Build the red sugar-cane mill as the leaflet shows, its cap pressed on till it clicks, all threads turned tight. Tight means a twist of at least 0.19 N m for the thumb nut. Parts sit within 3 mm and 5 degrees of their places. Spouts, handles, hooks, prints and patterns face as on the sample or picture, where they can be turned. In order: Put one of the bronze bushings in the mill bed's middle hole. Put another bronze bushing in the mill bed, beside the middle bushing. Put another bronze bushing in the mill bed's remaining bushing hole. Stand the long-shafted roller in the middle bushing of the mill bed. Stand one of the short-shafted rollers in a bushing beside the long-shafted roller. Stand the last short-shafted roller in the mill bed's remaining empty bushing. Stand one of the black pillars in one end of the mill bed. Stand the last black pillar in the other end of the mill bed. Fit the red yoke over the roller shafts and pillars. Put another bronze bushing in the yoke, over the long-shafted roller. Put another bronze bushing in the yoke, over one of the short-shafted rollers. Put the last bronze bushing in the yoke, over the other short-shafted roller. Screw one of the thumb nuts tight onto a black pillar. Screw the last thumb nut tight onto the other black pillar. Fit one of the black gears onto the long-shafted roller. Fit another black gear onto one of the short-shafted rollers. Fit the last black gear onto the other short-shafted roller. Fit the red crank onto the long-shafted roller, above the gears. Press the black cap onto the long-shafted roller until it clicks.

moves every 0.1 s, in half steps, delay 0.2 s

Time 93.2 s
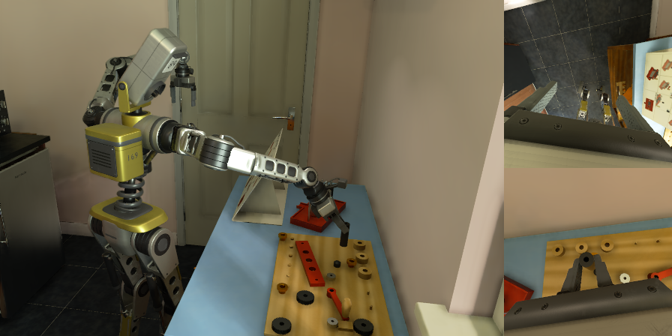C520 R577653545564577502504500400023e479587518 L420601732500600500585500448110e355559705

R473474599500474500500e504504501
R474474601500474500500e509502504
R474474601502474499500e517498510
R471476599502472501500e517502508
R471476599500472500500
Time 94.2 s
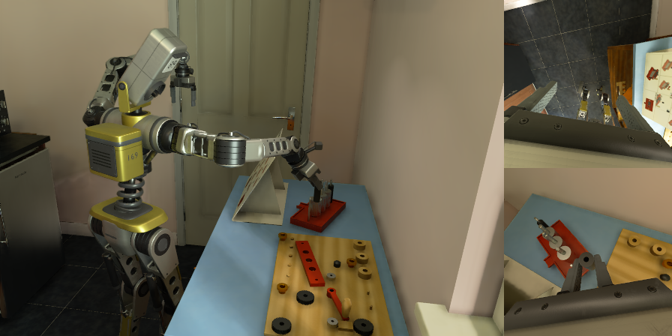C520 R562642600555577533552500415023e490588524 L420601732500600500585500448110e355559705

R491502527
R496500509
hold
hold
hold
R499504498
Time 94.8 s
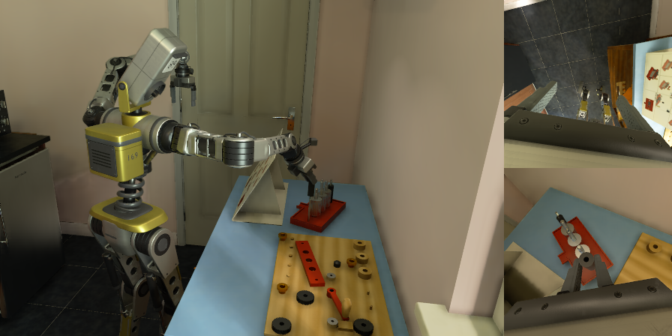C520 R560642608552577537558500419023e493589527 L420601732500600500585500448110e355559705

R499508498
R500508500
R500508500
R500508500
R500508500
R500508500
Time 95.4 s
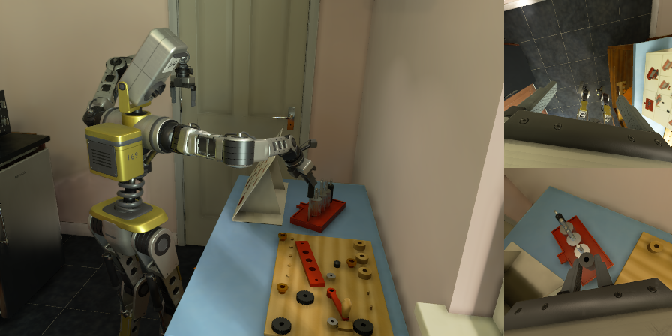C520 R560645607552577537558500418023e494589527 L420601732500600500585500448110e355559705

R500508500
R500508500
R500508500
R500508500
R500508500
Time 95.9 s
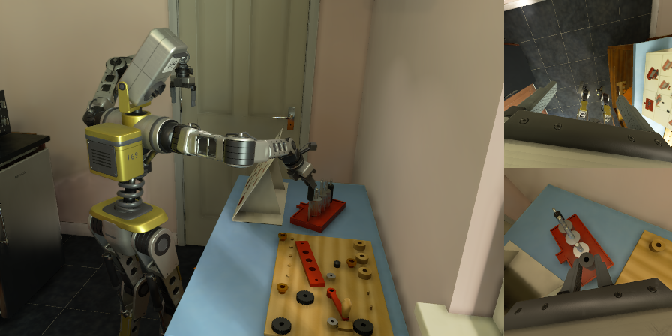C520 R560647608552577537558500418023e494589527 L420601732500600500585500448110e355559705

R500504500
hold
hold
R500524500
R500552500
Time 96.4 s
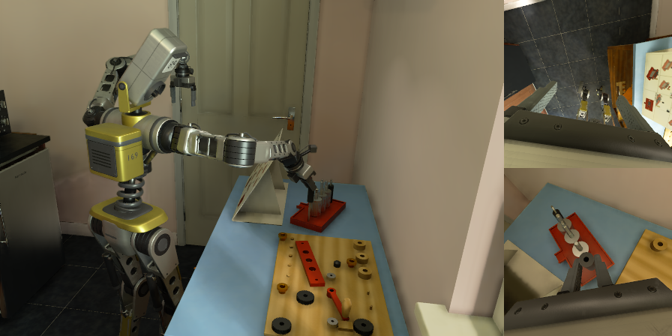C520 R560649608552577537558500419023e495589527 L420601732500600500585500448110e355559705

R500570500e515516510
R498572501
R500556500
R500538500
R500524500
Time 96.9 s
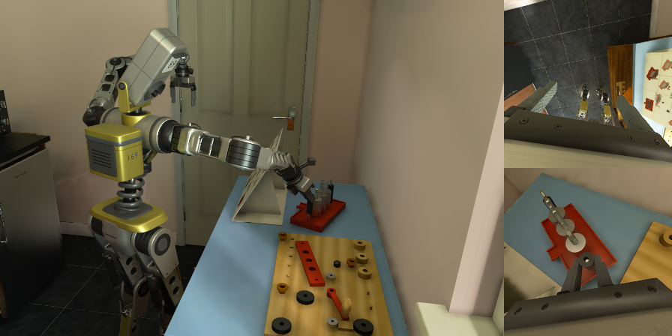C520 R560664608552577537558500419023e498592530 L420601732500600500585500448110e355559705

R500520500
R500510500
hold
hold
R500502500500500500500
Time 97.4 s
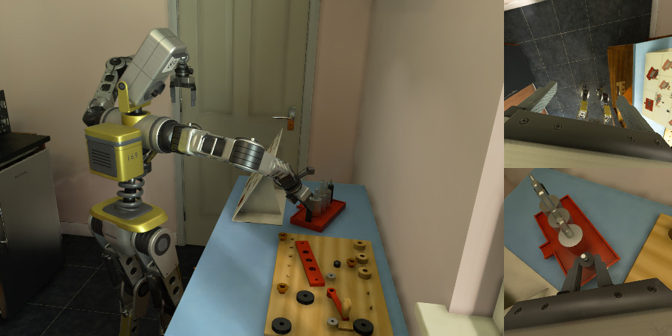C520 R560669608553577537558500419023e500593531 L420601732500600500585500448110e355559705

R500500500500500500513
hold
hold
hold
R500496500
